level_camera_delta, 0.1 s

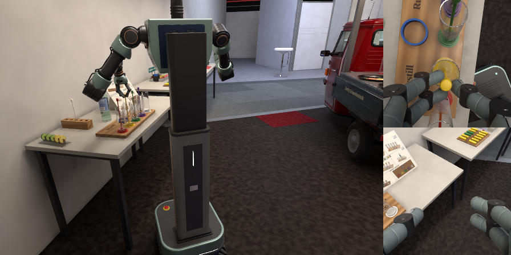R 24 132 1858, -39 64 66, 86 0 50, 57, tips 0 -38 145, 12 37 146, -12 36 146. L -462 378 1530, 6 96 27, 99 -2 -15, 4, tips 0 12 146, 12 -12 148, -12 -6 146. Base. Camera 1430, -1 38 93, 100 2 0

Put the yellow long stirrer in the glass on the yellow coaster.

R500500500500500500501t500500500i500500500m500500500 L500501500500500500499i500500500m500499500 B500500500
